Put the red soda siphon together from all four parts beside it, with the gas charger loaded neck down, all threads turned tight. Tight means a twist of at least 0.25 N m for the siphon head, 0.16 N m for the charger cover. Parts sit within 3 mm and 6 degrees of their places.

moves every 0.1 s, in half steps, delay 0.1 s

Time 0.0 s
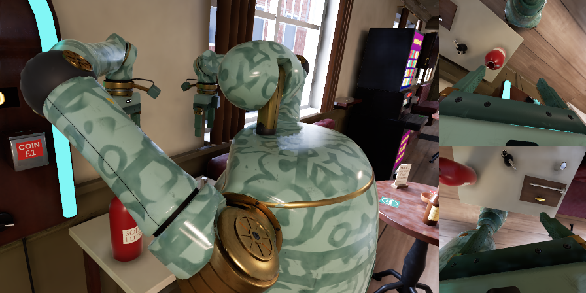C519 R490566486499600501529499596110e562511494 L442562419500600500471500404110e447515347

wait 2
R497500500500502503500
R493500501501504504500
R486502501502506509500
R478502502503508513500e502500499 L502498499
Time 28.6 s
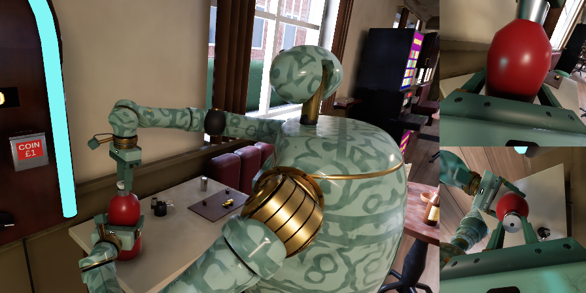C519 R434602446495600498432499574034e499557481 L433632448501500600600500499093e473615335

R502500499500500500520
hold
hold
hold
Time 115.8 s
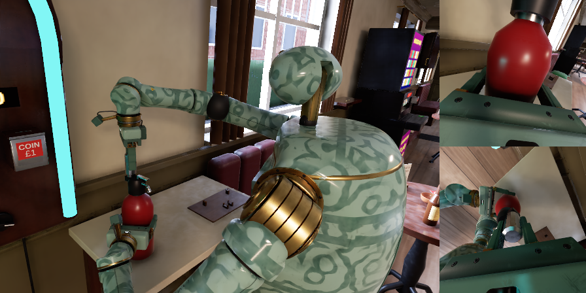C519 R438587450501600500460500592032e501544482 L443631450502499600600500498092e477618332

hold
R500498500501500502516
hold
R500498500
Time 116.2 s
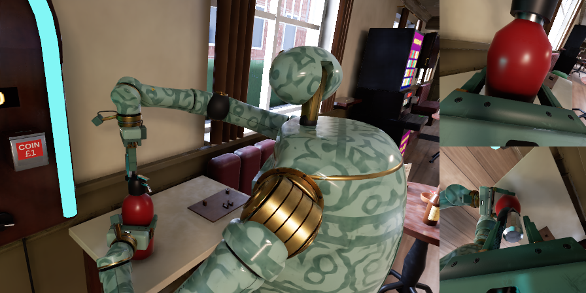C519 R438587450500600500460500592048e501544482 L443632450502500600600500498092e476618332

hold
R500498500500496500500
R500500500500476500500
R500500500502450499500
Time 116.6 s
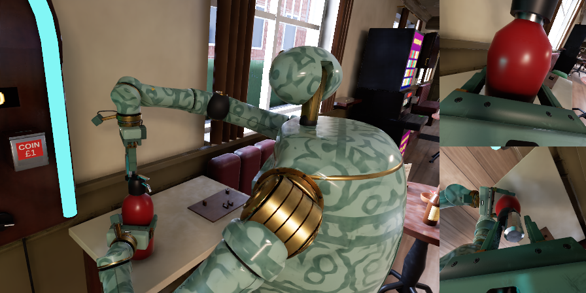C519 R438587450500600500454500589048e501543482 L443632450502500600600499498092e476618332

R503500500502418499500
R502498499500392497500
R503500500500380497500
R500498500500378497500
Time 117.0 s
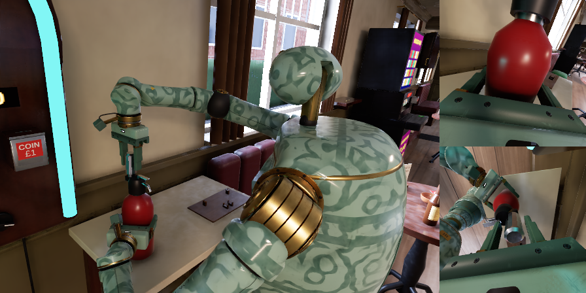C519 R438587450500600501412500548048e501542482 L443632450502500600600499498092e476618332

R502498499500378497500
R500498500500376497500
R500500500499378498500
R500500500499380498500
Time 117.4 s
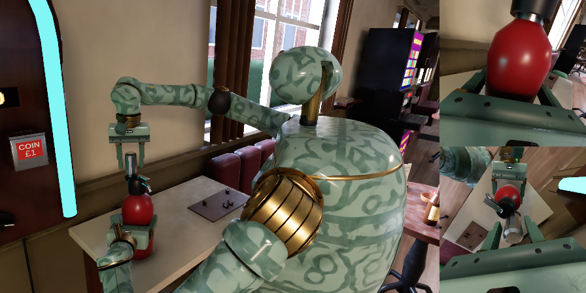C519 R438587450500600500412500453048e502539481 L443632450502500600600499498092e476618332

R503500500500378497500
R502498499500376497500
R500498500500378497500
R500498500499376498500
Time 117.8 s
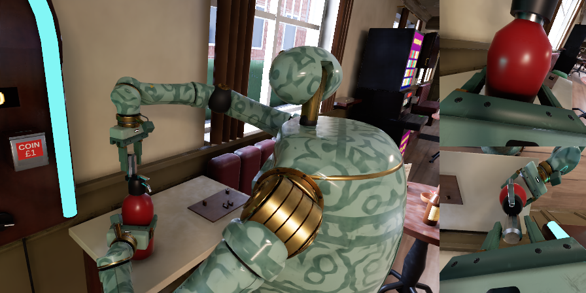C519 R438587450500600501480501402048e502537481 L443632450502500600600499498092e476618332

R503500500499376498500
R501500502502380499500
R500498500502380499500
R500498500500376497500
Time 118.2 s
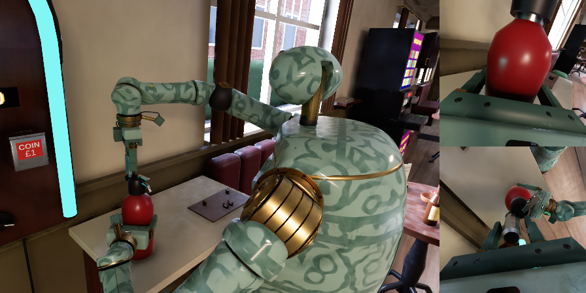C519 R438587450500600501554501416048e502536481 L443632450502500600600499498092e476618332

R502500499499378496500
R501500502500378497500
R500498500500376497500
R500498500500376497500
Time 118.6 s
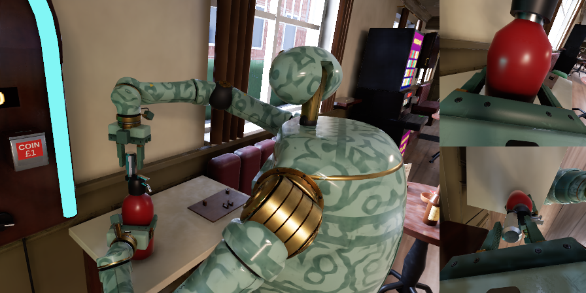C519 R438587450500600501600500499048e503534480 L443632450502500600600499498092e476618332

R502500499500380497500
R503500500500384497500
R501498502499406498500
R500498500499434498475
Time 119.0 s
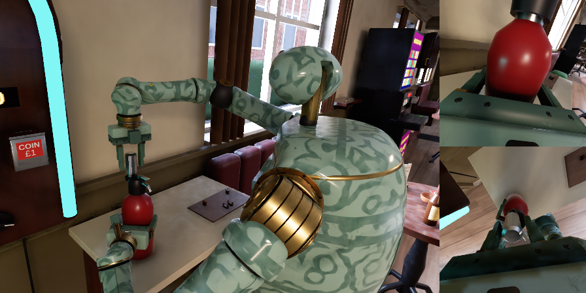C519 R438587450499600501571500571048e503533480 L443632450502500600600499498092e476618332

R502500499499466498500
R502500499
hold
R502500499502506499500
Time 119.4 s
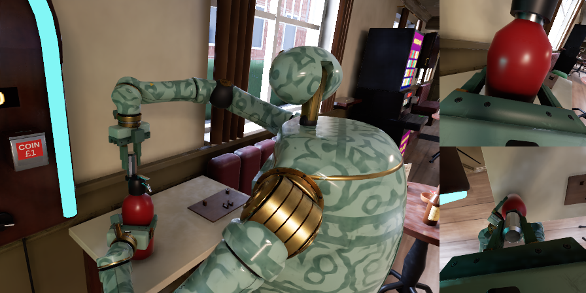C519 R438587450499600500559500581032e503533480 L443632450502500600600499498092e476618332

R502500499502528499500e496508498
R503500500500556500500
R501500502501588502500
R501500502501610502500
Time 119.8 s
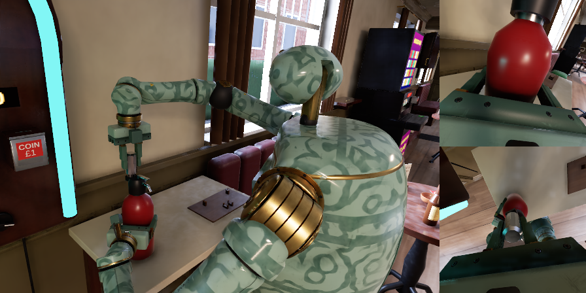C519 R438587450500600500579500561032e503534480 L444632450502500600600500498092e476618332

R500500500501618502500
R500500500500620503500
R502500499501620504500
R503500500502622503500
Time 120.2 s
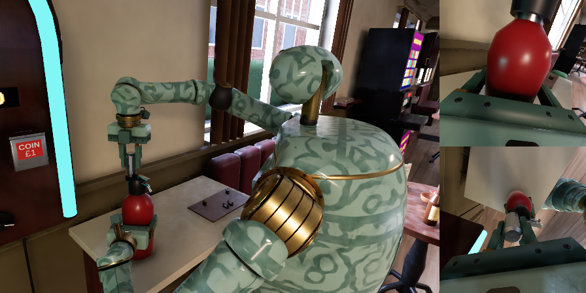C519 R438587449500600500596500472032e503535480 L444632450502499600600500498092e476618332

R500500500502622503500
R498500501501622504500
R500500500502622503500
R500500500502620503500
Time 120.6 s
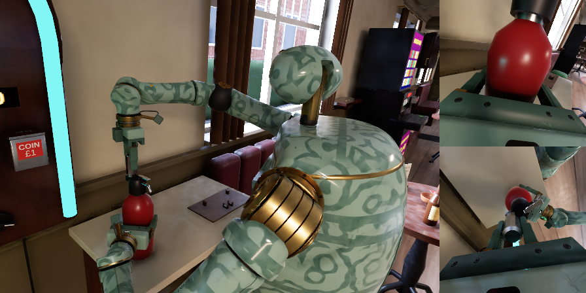C519 R438587449501600499539499408032e502536481 L444632450502499600600500498092e476618332

R500500500502620503500
R500500500504620505500
R501500502504620505500e496510505
R501500502502622503500
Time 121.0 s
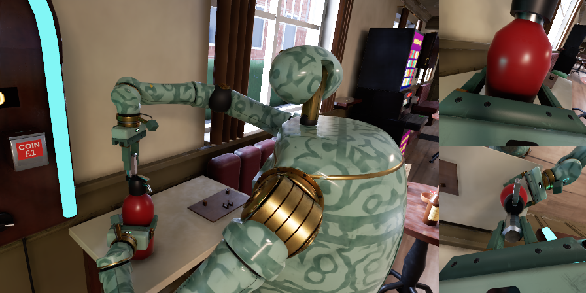C519 R438587449500600499455499411032e502538482 L444631450502499600600500498092e477618332

R500500500502622503500
R500500500502624503500
R502500499501622502500
R502500499501622502500
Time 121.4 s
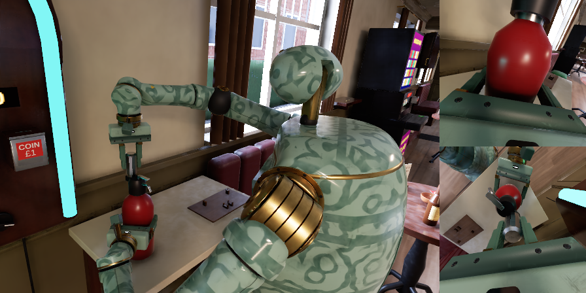C519 R438587450500600500403500477032e502540482 L444631450502499600600500498092e477618332

R500500500501620502500
R500500500501620502500
R500500500500622503500
R500498500501618504500
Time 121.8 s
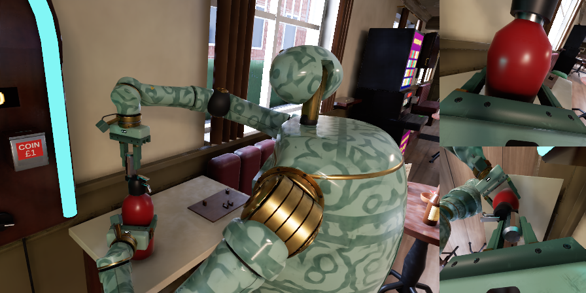C519 R438587450501600500414501550032e501541482 L444631450502499600600500498092e477618332

R499498498502594503500
R499498498502568503500
R500498500501536502500
hold
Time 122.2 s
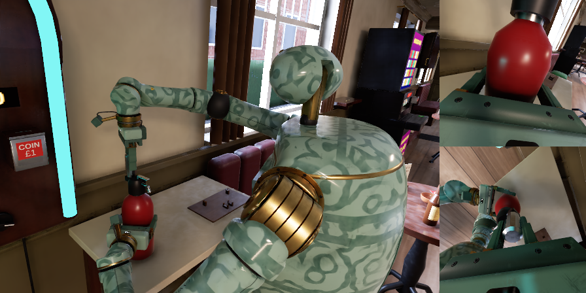C519 R438587449501600500458500591032e501542482 L443631450502499600600499498092e477618332

R500498500501502502500
hold
hold
R500498500501500502516
